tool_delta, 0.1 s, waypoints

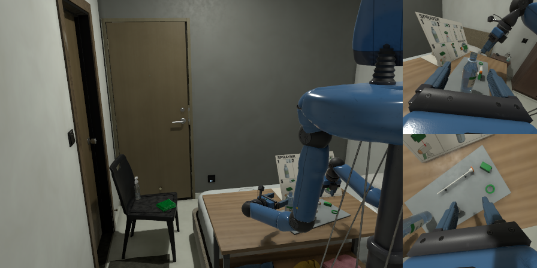R 692 783 1496, -1 93 36, 100 0 2, 56. L 401 764 1412, 81 7 58, 58 0 -82, 85. Base. Camera 1735, -1 27 96, 100 2 0

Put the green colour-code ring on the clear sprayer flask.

R490565578496501509500 L501500500501499500500 B500500500
